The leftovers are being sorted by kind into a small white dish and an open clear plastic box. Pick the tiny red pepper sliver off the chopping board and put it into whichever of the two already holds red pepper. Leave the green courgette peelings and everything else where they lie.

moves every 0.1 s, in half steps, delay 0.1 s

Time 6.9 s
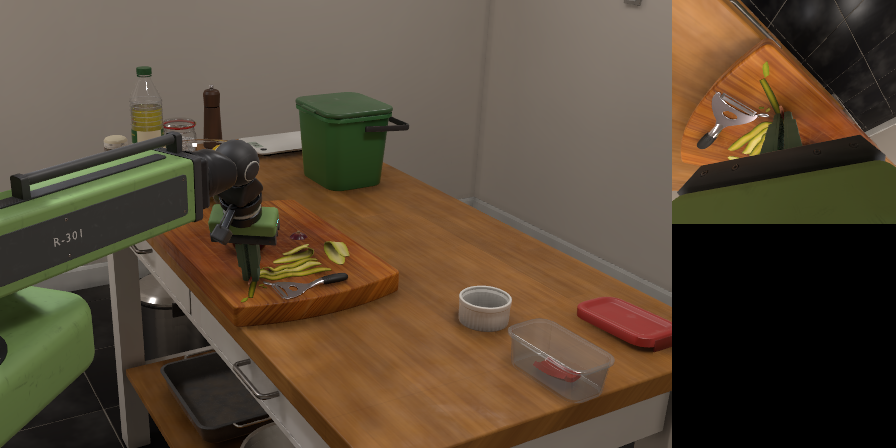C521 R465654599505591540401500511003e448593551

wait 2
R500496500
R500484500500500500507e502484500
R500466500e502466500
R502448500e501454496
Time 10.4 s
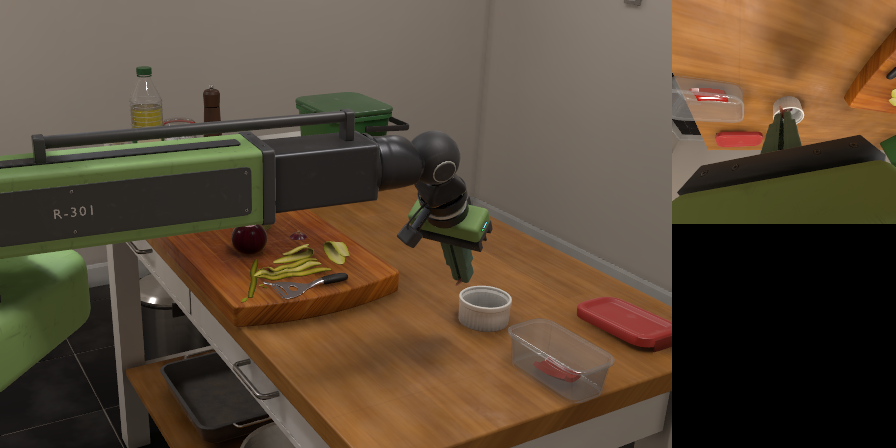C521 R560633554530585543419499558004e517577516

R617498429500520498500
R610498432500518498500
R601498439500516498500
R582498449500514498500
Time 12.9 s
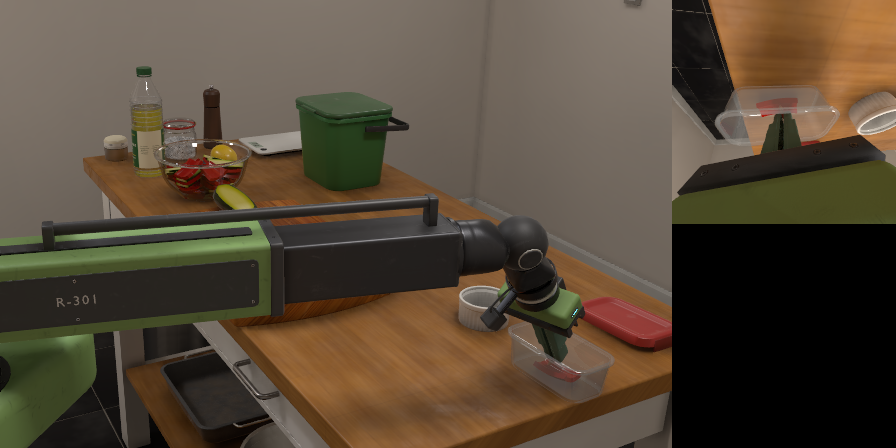C521 R587657538538584538429500570004e538600506

R500500500500500500526
hold
hold
hold
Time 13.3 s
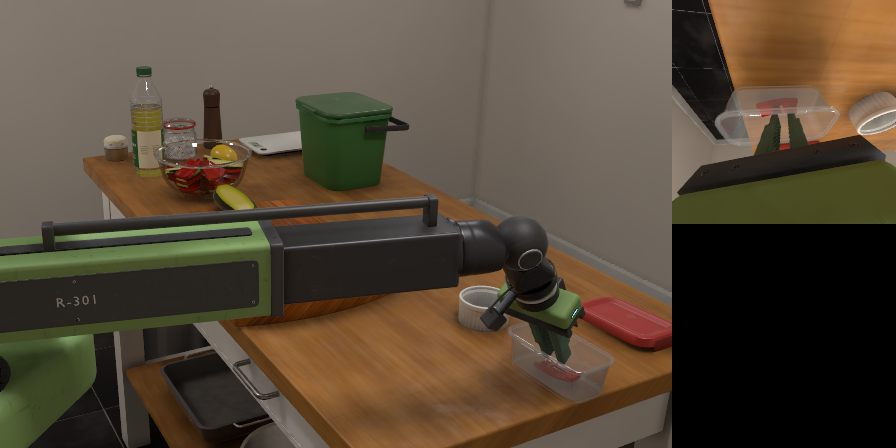C521 R587657538538584538429500570030e538600506

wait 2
R500498500
R500490500e500490498
R500474498e500474498
R500456498e500458498
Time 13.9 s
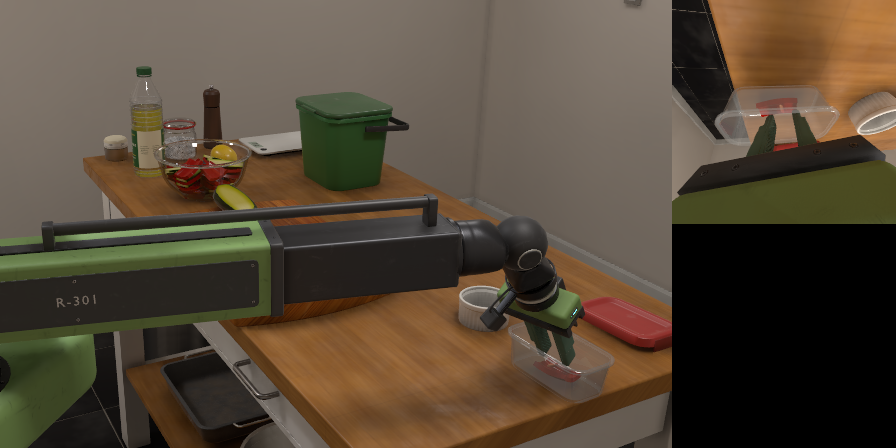C521 R587656538538584539429500570030e538599506

R500442500e499448496
R500430500e493444493
R500428500e493442493
R500430500e495442495
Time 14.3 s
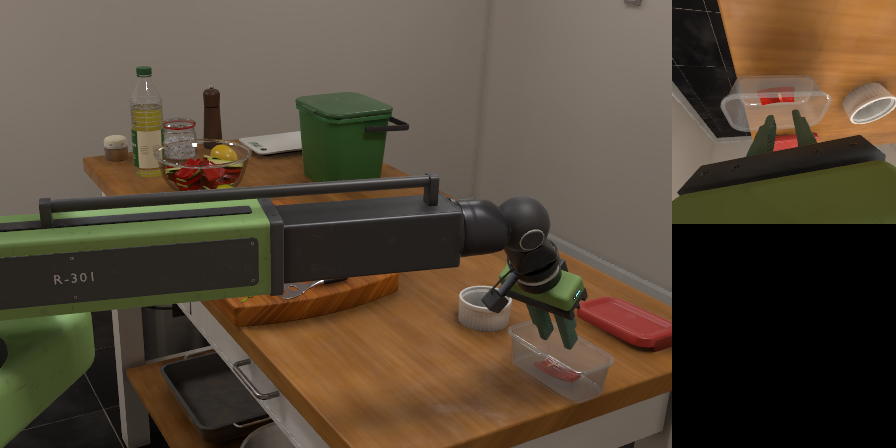C521 R587646538539583539429500570030e537590505

R500434500e498442498
R502436500e500442500
R502434500e500442500
R500436500e500442500
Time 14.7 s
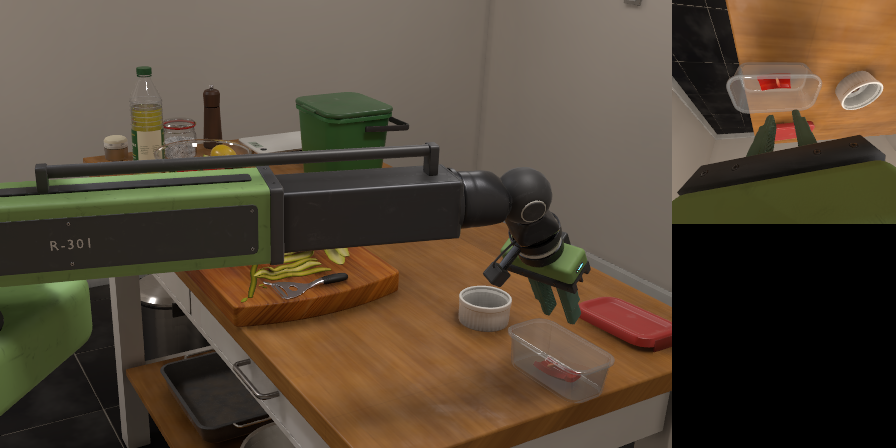C521 R587635538539583540429500570030e537580505

R500436500e500442498
R500442500e502442502
R500452500e505448505
hold
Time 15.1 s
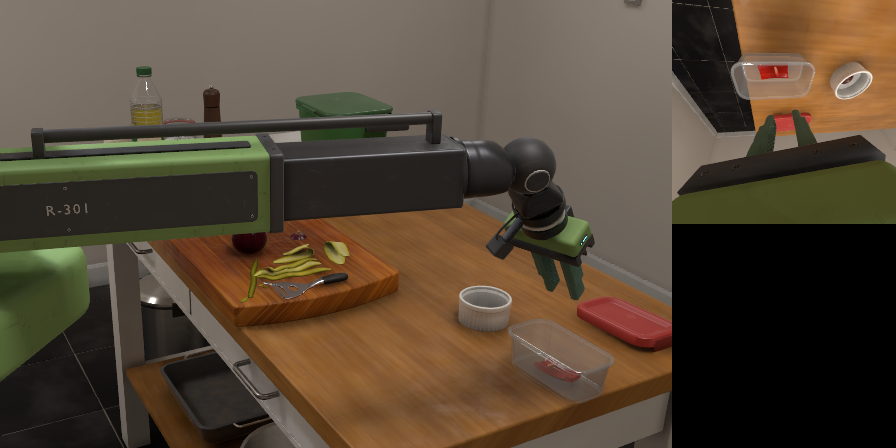C521 R587626538538584539429500570030e538570505

hold
hold
hold
hold
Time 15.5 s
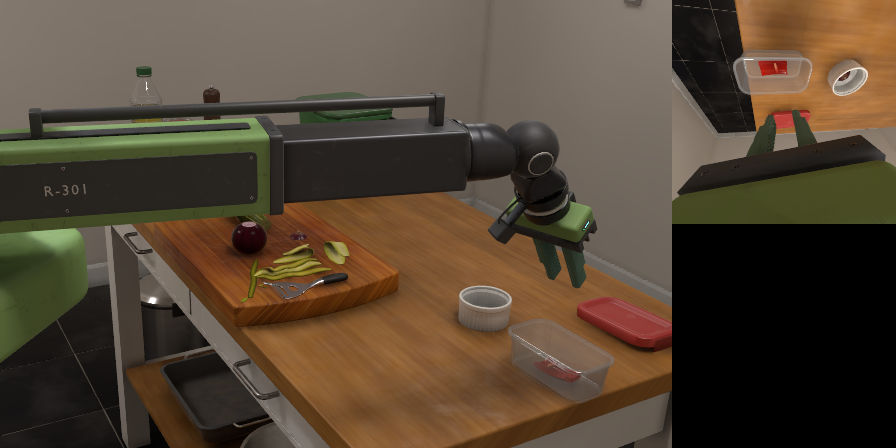C521 R587625538538584538429500570030e538568506

hold
hold
hold
hold
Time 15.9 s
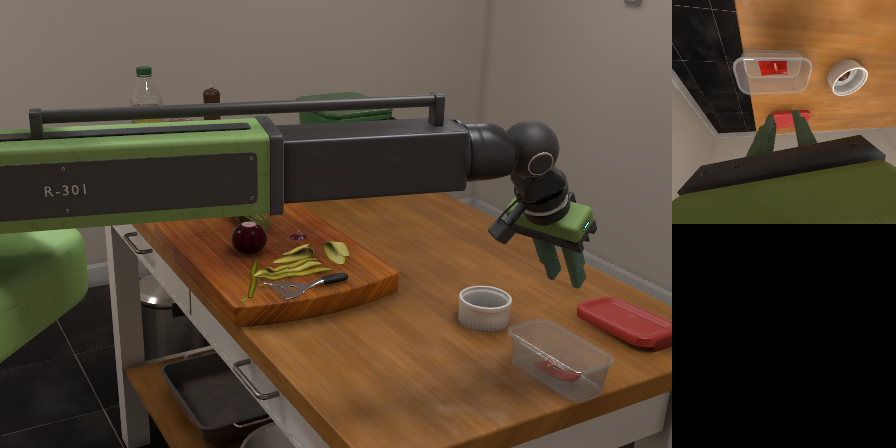C521 R587625538538584538429500570030e538568506

hold
hold
hold
hold
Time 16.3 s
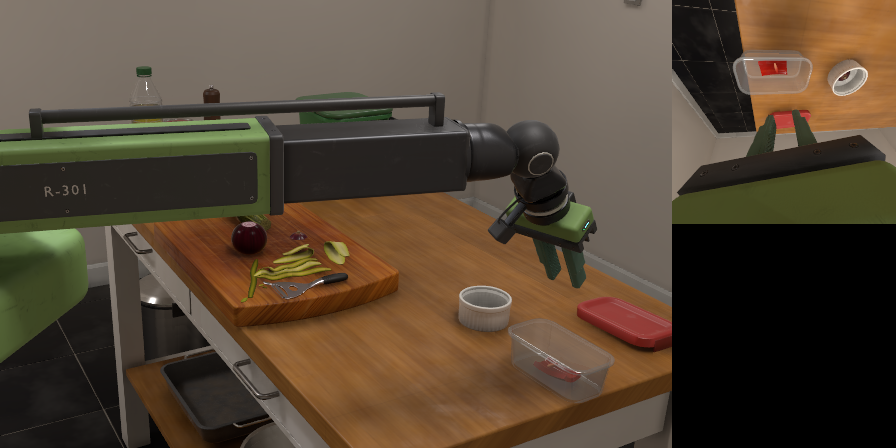C521 R587625538538584538429500570030e538568506

done
